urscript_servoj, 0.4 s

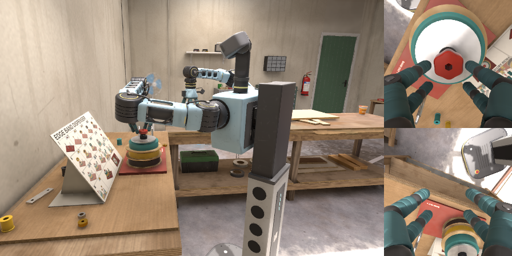R joints 118 36 -94 108 -65 95 94, 401 -94 1071, 0 0 -100, -93 37 0, 50, tips 19 -33 131, 19 33 131, -19 32 131, -19 -33 131. L joints 100 47 -85 99 -82 101 134, 479 199 1017, 0 0 -100, 15 99 0, 47, tips 19 32 131, 19 -32 131, -19 -32 131, -19 32 131. Torso joints 655. Base. Camera -389 917 1322, 59 -77 -26, -79 -61 2
servoj([2.0616, 0.6286, -1.6386, 1.8829, -1.1266, 1.6586, 1.6390]) # right
rq_move(141) # right
set_thumb([0.019, -0.033, 0.131]) # right
set_index([0.019, 0.033, 0.131]) # right
set_middle([-0.019, 0.032, 0.131]) # right
set_ring([-0.019, -0.033, 0.131]) # right
servoj([1.7372, 0.8272, -1.4876, 1.7279, -1.4254, 1.7550, 2.3396]) # left
rq_move(147) # left
set_thumb([0.019, 0.032, 0.131]) # left
set_index([0.019, -0.032, 0.131]) # left
set_middle([-0.019, -0.032, 0.131]) # left
set_ring([-0.019, 0.032, 0.131]) # left
set_torso([0.655])
set_base([0.000, 0.000, 0.0000])

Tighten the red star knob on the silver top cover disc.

set_middle([-0.019, 0.033, 0.131]) # right
set_ring([-0.019, -0.032, 0.131]) # right
servoj([1.7393, 0.8287, -1.4919, 1.7257, -1.4234, 1.7530, 2.3760]) # left
rq_move(153) # left
set_thumb([0.019, 0.029, 0.131]) # left
set_index([0.019, -0.029, 0.131]) # left
set_middle([-0.019, -0.029, 0.131]) # left
set_ring([-0.019, 0.029, 0.131]) # left
set_base([0.000, 0.000, -0.0001])
